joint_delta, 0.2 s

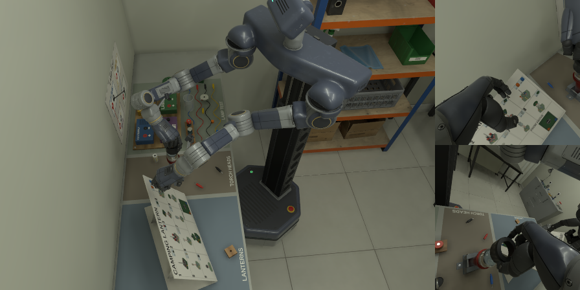R joints 40 59 -54 76 86 -103 -77, 487 -178 257, 5 2 -100, -27 96 0, 35, tips 15 13 124, 15 81 125, 6 45 63, -10 43 56, -22 42 50. L joints -45 69 58 70 -30 -85 -46, 615 -6 298, 0 0 -100, -79 61 0, 50, tips 15 -14 124, 24 -79 125, 6 -80 126, -10 -40 66, -21 -39 59. Torso joints 691. Base. Camera 871 578 1379, -38 -45 -81, -77 64 0

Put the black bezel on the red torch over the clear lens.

R478541455445547485432485t502518497i502482497m500500501r500500500l500500500 L500499500500500500500499t500500500i500500500m500500500r500500500l500500500 B500500500
